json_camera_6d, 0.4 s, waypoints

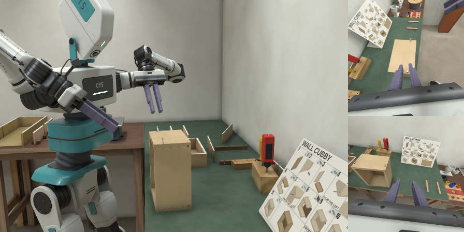R -182 30 1033, 78 60 20, 10 19 -98, 40. L -69 -25 1356, 24 90 -36, -92 9 -37, 20. Base. Camera 577, -2 -98 -20
{"right": {"position": [-0.182, 0.030, 1.033], "rotation": [0.622, -0.778, -0.089, 0.100, 0.192, -0.976], "gripper": 0.040}, "left": {"position": [-0.069, -0.025, 1.356], "rotation": [0.302, -0.419, -0.856, -0.924, 0.094, -0.371], "gripper": 0.020}, "base": [0.000, 0.000, 0.000]}

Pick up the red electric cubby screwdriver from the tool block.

{"right": {"position": [-0.182, 0.030, 1.032], "rotation": [0.621, -0.778, -0.090, 0.099, 0.192, -0.976], "gripper": 0.040}, "left": {"position": [-0.069, -0.035, 1.354], "rotation": [0.304, -0.425, -0.853, -0.922, 0.094, -0.376], "gripper": 0.020}, "base": [0.000, 0.000, 0.000]}
